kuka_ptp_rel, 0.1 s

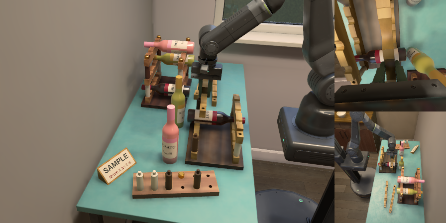R joints -7 31 99 0 50 95, 488 -13 187, 0 0 -100, 100 3 0, 22. Torso joints 486. Base. Camera 452 985 757, 15 -82 -55, -98 -19 1

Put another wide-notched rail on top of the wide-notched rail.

PTP_REL {A1 -1.86, A2 0.56, A3 -0.81, A4 0.00, A5 0.25, A6 1.87}
GRIP(0.0)
